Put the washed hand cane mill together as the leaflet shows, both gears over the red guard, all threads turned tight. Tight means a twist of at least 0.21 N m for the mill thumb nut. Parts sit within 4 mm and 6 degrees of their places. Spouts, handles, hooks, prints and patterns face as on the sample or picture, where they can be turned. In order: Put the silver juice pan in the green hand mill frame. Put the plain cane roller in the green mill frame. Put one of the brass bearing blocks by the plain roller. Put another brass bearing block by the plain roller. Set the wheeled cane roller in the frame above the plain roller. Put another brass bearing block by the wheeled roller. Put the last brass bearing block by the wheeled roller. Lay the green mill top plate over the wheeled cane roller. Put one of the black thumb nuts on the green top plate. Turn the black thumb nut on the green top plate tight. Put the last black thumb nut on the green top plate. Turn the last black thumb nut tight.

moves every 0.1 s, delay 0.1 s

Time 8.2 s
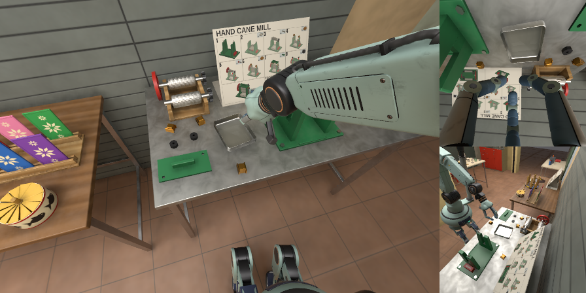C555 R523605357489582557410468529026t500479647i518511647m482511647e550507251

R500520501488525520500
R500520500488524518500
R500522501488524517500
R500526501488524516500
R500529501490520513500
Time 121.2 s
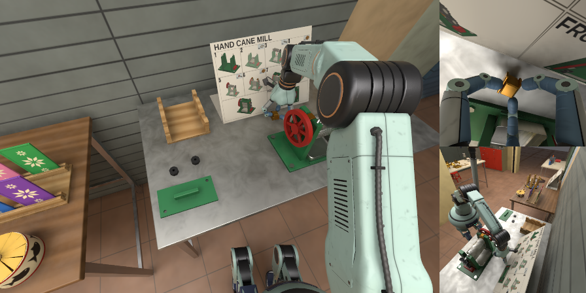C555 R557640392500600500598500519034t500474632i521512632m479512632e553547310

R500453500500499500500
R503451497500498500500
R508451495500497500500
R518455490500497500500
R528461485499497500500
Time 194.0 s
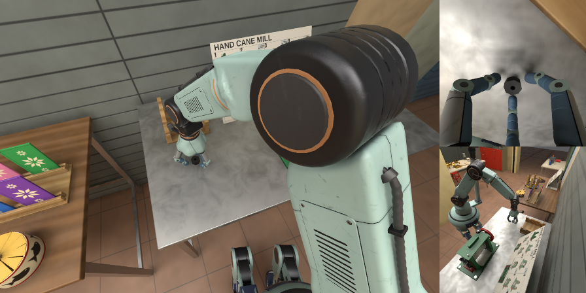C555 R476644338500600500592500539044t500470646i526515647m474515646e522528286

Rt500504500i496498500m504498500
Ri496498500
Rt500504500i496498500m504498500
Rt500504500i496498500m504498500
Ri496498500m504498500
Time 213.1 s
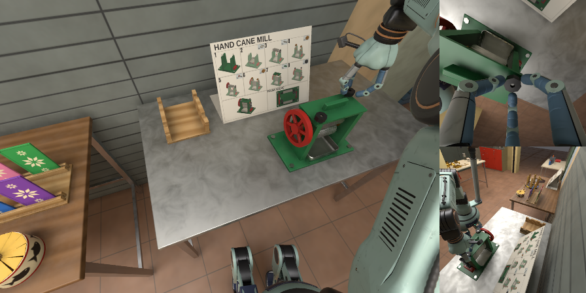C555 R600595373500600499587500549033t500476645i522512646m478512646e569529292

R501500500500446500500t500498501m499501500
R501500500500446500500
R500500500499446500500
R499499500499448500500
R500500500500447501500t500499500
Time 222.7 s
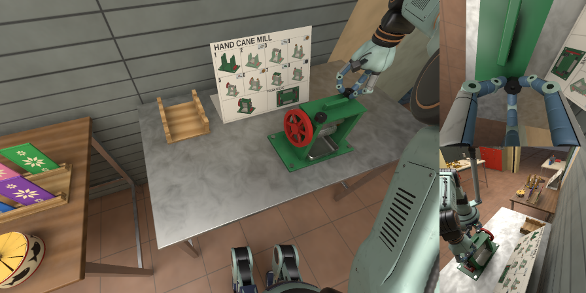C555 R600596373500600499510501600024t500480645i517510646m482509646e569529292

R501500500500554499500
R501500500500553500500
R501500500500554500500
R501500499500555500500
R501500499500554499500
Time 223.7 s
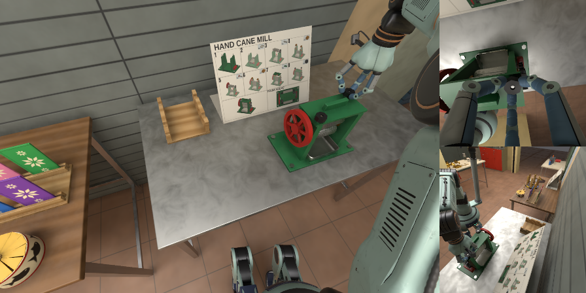C555 R600596373500600499586499449024t500480645i517510646m482509646e569529292

R501500499500555500500
R501500499500554500500
R500500499500553499500
R500501499500551499500
R500500499500531499500
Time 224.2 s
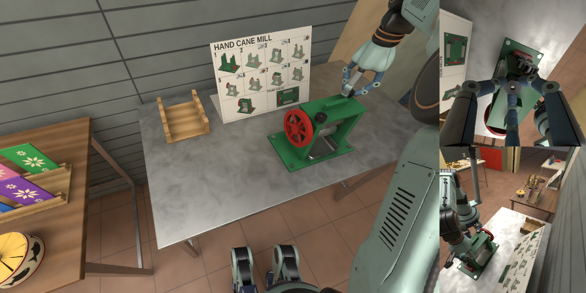C555 R600596373500600499504499400024t500480645i517510646m482509646e569529292

R500500499500512500500
hold
hold
R500499500t500512494i484491491m517491491
R500499500500495500500t500501500i499500500m501500500
R500498499500477500500t500498500i502501500m498501500
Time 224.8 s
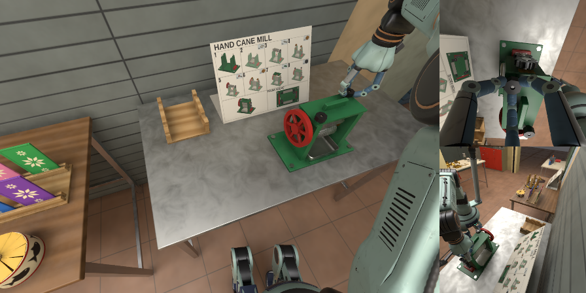C555 R600596373500600499494499400025t500479645i517510646m481509646e569529292

R500498500500458500500t500497500i503501500m498501500
R500498500500448500500
R500498500500446500500
R500499500500446500500t500501500m500501500
R500499500500447500500
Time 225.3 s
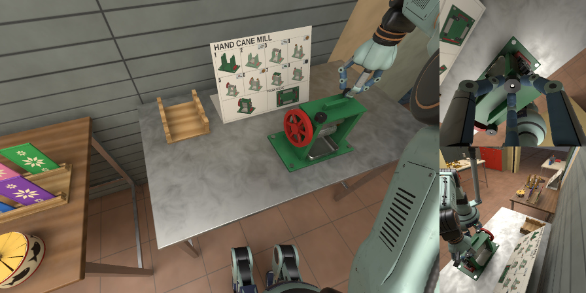C555 R600595373500600499569499428031t500476646i520512646m479510646e568529292

R500500500500446500500t500501500i502501500m499502500
R500500500499446500500t500499500
R500500500499447500500i501501500m499501500
R500500500500447501500
R500500500500447501500t500499500
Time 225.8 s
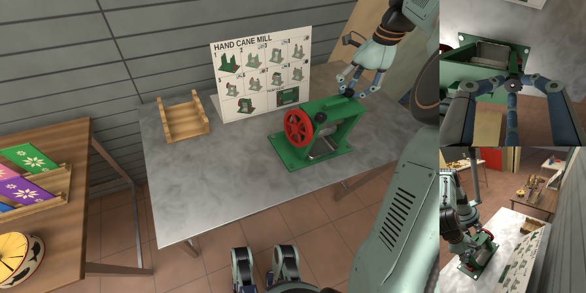C555 R600595373501600499598500521033t500476646i522512646m478511646e569529292

R500500500500446500500i501501500m499501500
R500500500500447500500t500498501
R500500500499446500500
R500500500499447500500
R500500500500446500500m500501500
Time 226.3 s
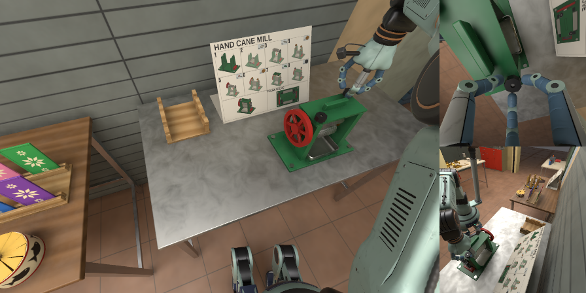C555 R600595373500600499535501594036t500474646i522513646m477512646e569529292

R500500500500446500500
R500500500500447500500
R500500500499447500500
R500500500499446500500
R500500500500447500500
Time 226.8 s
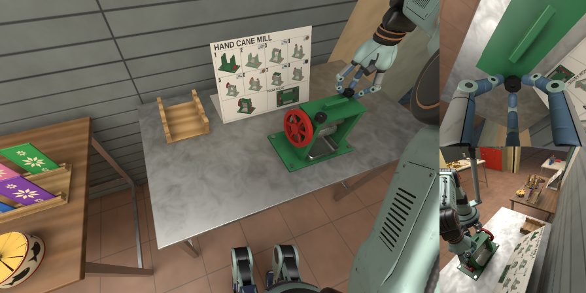C555 R600595373500600499439501579036t500474647i522513646m477513646e569529292

R500500500500446500500
R500500500500447500500
R500500500500446500500
R500501500499446500500
R500502500499447500500t500505500i498498501m504498500
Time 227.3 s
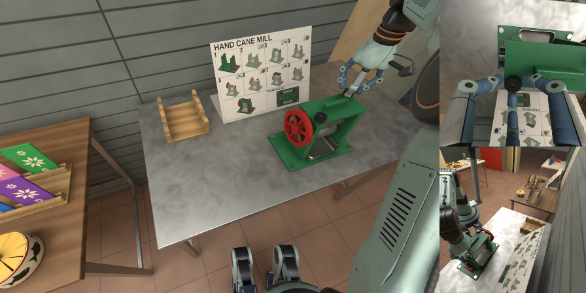C555 R600595373500600499400500490036t500474647i522513646m477513646e569529292

R500502500500446500500
R500501500500450500500t500505500i497497500
R500501499500468500500t500501500i495497500m504498500
R500502500500493500500m500501500
R500501500500520500500t500501500i499500500m501500500
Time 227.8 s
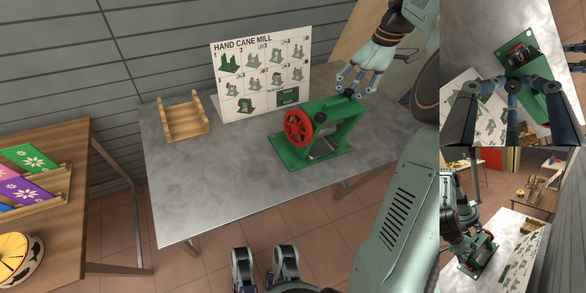C555 R600596373501600499436500423028t500478647i519511647m480511647e568529292

R500501500500541500500t500512495i488493493m513493493
R500501500500550500500t500521490i477487485m524486486
R500500500500552500500t500526486i470484479m529483480
R499500500500553500500t500526485i469484478m529482479
R499500500501552500500i469485478
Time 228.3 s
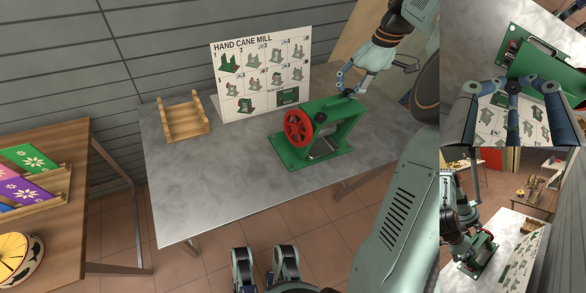C555 R600596373500600499400500492024t500481646i518508646m483512645e569529292

R499499500501552500500i468486478m528480480
R499500500500551500500t500524486i467491478
R499500500500551499500i466491479m525476480
R499499500500553499500
R500499501501551500500t500524487i466491479
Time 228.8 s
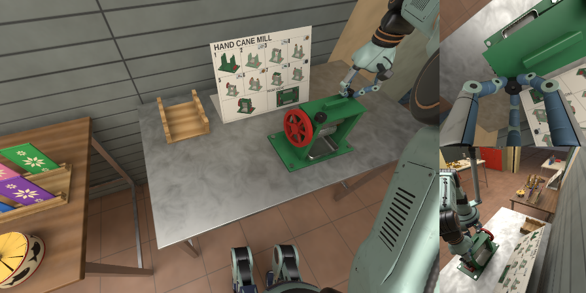C555 R600596373500600499437501578023t500481645i518506645m484513645e568529292

R500500501501551500500
R500500501500552500500
R501500501500552500500i467491479m526476479
R501500501500551500500
R501500500500551500500
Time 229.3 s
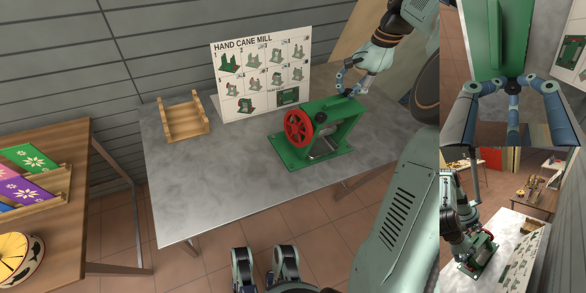C555 R600596373500600499529501596023t500481646i517507645m483512646e569529292

R502500500500553500500
R502500499501551499500
R502500499500551499500
R502500499500548500500
R502500499500530500500i468491479m528477478
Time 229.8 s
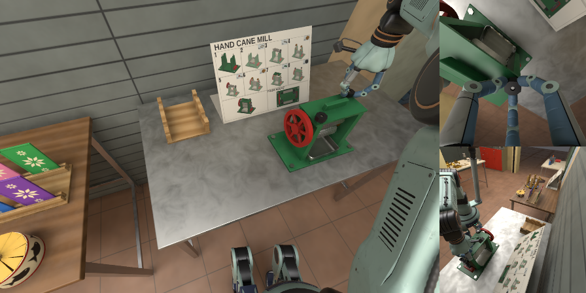C555 R600597373500600499595500530023t500481646i516508645m482511646e569529292

R501500498
R501500498500502500500
hold
hold
R501500498500513500500
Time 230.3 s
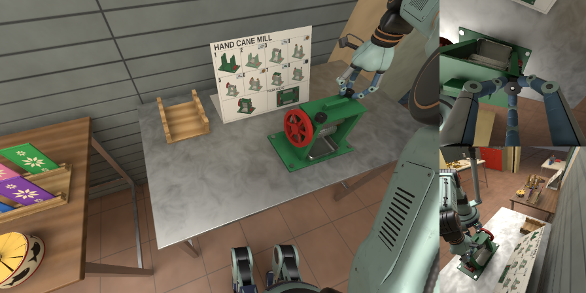C555 R600597373500600499599500512023t500481646i516509645m481511646e569529292

R501500498500527500500
R501500498500533500500
R501500498500533500500
R501500498500533500500
R500500497500533499500
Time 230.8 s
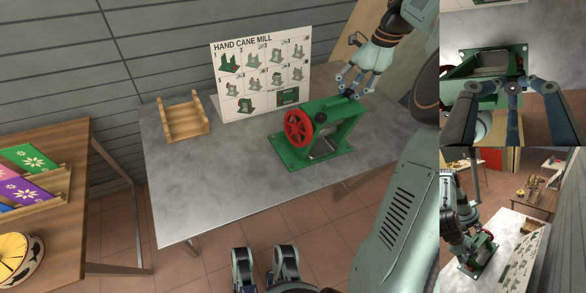C555 R600597374500600499592500462023t500481646i516508645m481511646e569530292

R500500497500533499500
R500500498500533500500i467492479
R500499498500534500500m528476477
R500499498500534500500
R499500498500533500500
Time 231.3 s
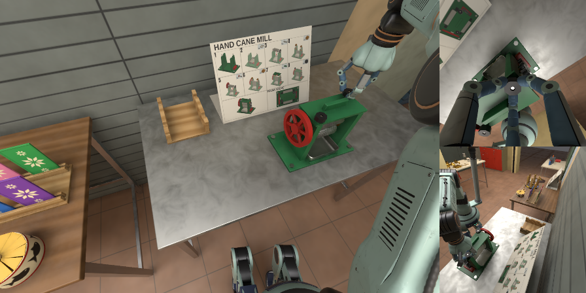C555 R600597373500600499552499415023t500481646i517507645m482512646e569529292

R499500498500532500500
R500500500500489500500i464498479m523471478
Ri463500479m520468478
hold
hold
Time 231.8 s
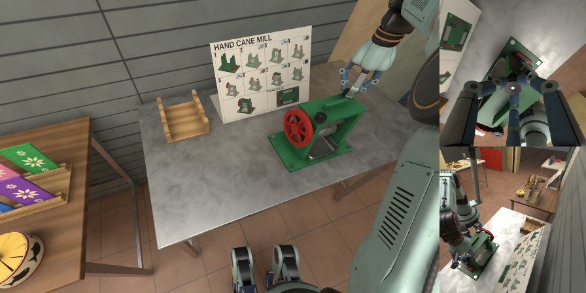C555 R600597374499600499546499411022t500482645i517507645m483513646e569530293

hold
R499500499500516499500t501523487i466498479
R499500499500529499500
R499500499501522500500t501523487i465500479m523468476
R499500499501510500500
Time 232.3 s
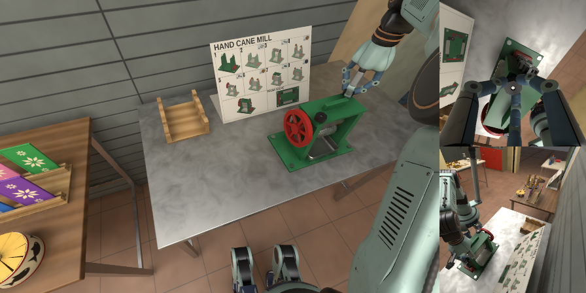C555 R600596373499600499522499402023t500482645i519504645m486516646e569530293

Ri463504480m520465476
hold
Rt501517491i470502485m518471482
Rt500506498i491499497m507492496
R499499499t500499500i501500500m499501500
R500499498501501498500t500497500i502502500m497501500
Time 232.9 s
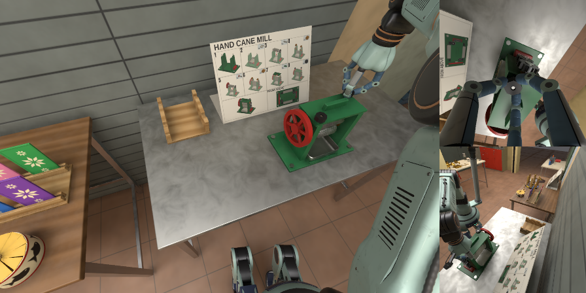C555 R600596374499600499519499402024t500481646i520503646m486517646e569530293

R500499498501497498500t500496500i502504500m495502500
R499499498501481499500
R499500499500464500500m496502500
R500499499500456500500m496503501
R500498500500454500500m499501500
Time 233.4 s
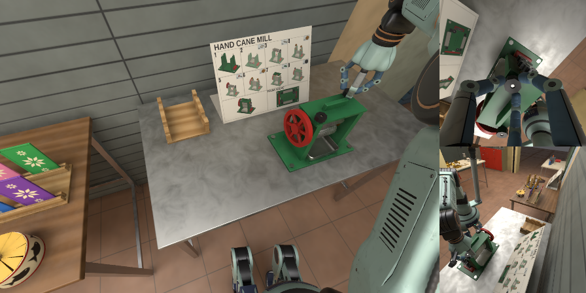C555 R600596373500600500545499411032t500477646i523507646m482518646e568529292

R500498500500454499500t500500499
R500500500500455499500
R500501500499454500500
R500502500499454500500
R501502500500454500500t500499501i501502500m499498501
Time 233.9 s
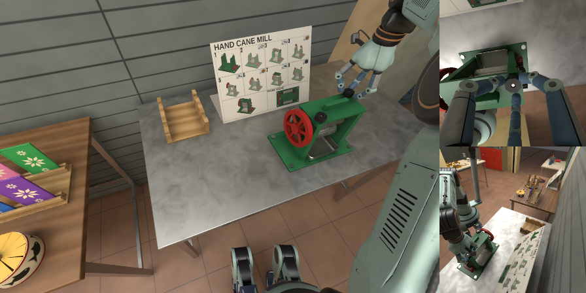C555 R600596373501600500599499485033t500476645i523507646m481519646e568529292

R500501500500458500500t500502501i494503500m499492501
R500501500499473500500t500502501
R500502500t500504500i498502500m502494500
R500501500500499500500t500504500i501502500m504497500
Rt500499500i499500500m500499500
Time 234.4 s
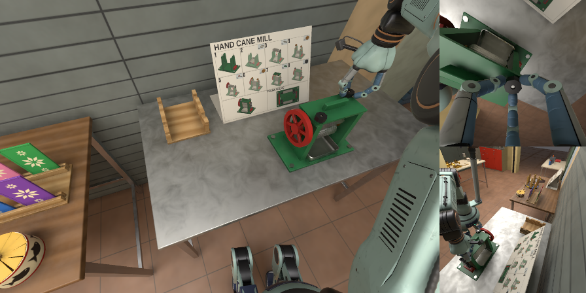C555 R600596373501600500594499534029t500479646i520511647m481511647e568529292

Rt500508496i487493494m511493494
Rt500515493i479488490m519489489
R500500500500504500500i482490491
R500500499500523500500t500516493i480488489m520488488
R500500500500539500500t500517492i478487488m521486487
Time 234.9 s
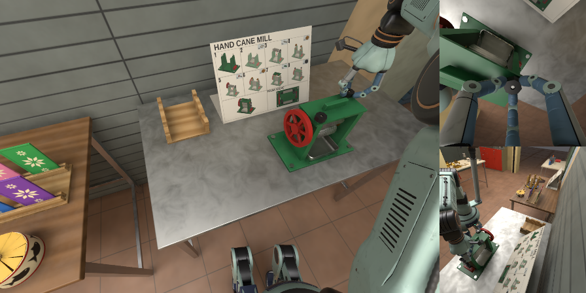C555 R600596373501600500596499527025t500480646i519510646m483511646e568529292

R500500500500530500500t500519490i474488485m522483485
R500500501501512500500t500522488i468490481m521478483
Rt500524486i464490478m521475480
Ri463491478m521475481
R500499502500503500500i463492478m520474481
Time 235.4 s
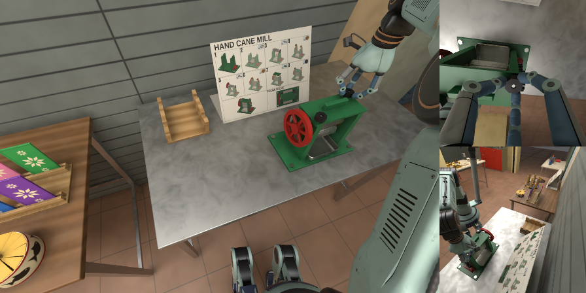C555 R600597373501600500600499494024t500481645i522505646m488514645e568528292

R500499502500513500500m520473481
R500499502500521500500
R500499502500516500500i462493478
Rm520472480
hold
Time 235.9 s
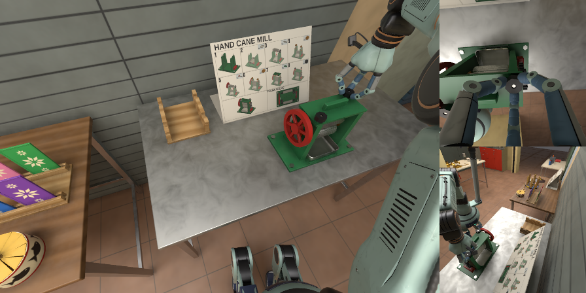C555 R600597373500600499597499474023t500481645i522506646m486511645e568528292

Rt501523487i461494477m520475481
R500500500500500500500
hold
Rt501523487i461495477
hold
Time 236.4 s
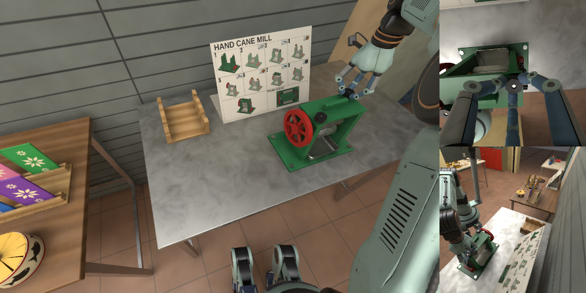C555 R600597372501600500597499475023t500481645i522507646m485509645e568528291

Rt501520489i465491479m519481484
R501500501500502500500t500508496i484498494m508492495
R501499502500503500500t500499500i501500500m499500500
Rt500497500i502502500m498501500
Rt500496500i503503500m496501500
R501500501t500495500i503505500m494503500
Rt500494501i501505501m493504501
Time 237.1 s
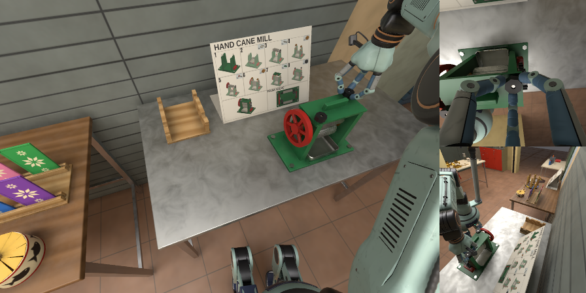C555 R600596373501600500596499473031t500476646i525508646m481511645e568529292

Rt500497501m495503501
Ri499503500m498501501
hold
hold
R499488498
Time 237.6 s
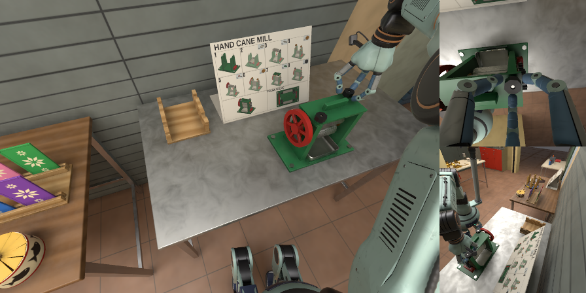C555 R600596373501600500596499473040t500472647i524514646m476514647e568529292

R498476495t500494500i505503500m495503500
R495469485t500490500i508505500m491505500
R492468476t500491500
R491469472
R491474473
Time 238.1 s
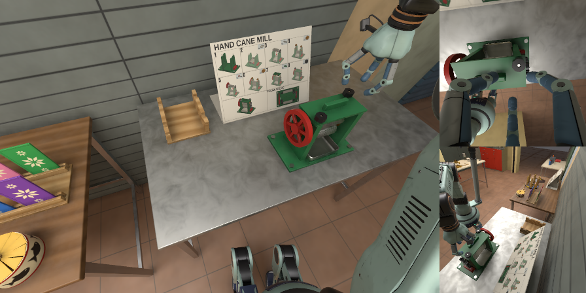C555 R597581364501600500596499472058t500463647i532518647m468519647e565521283

R492480477i501501500
R494485483
R497492491
R499497497
hold
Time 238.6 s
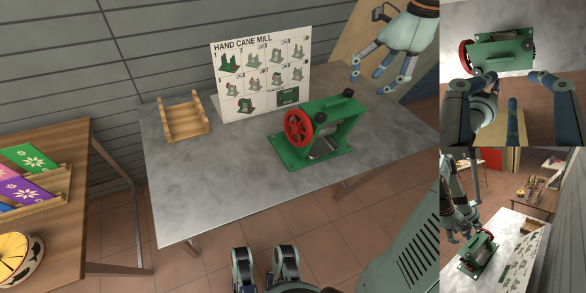C555 R595574356501600500596499473060t500462647i533519647m467519647e562516275

hold
hold
hold
hold
hold
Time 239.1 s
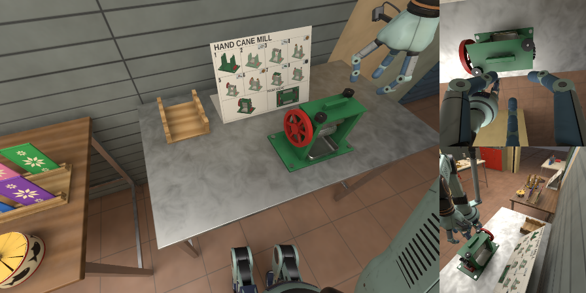C555 R595574356501600500596499473060t500462647i533519647m467519647e562516276

hold
hold
hold
hold
hold
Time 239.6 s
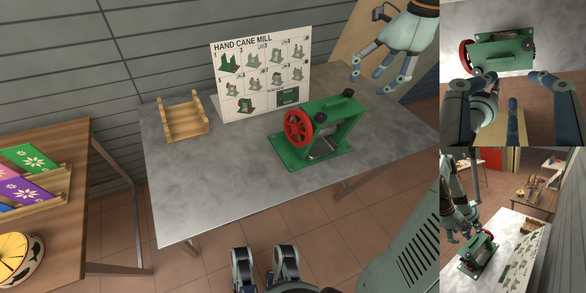C555 R595574356501600500596499473060t500462647i533519647m467519647e562516276

done
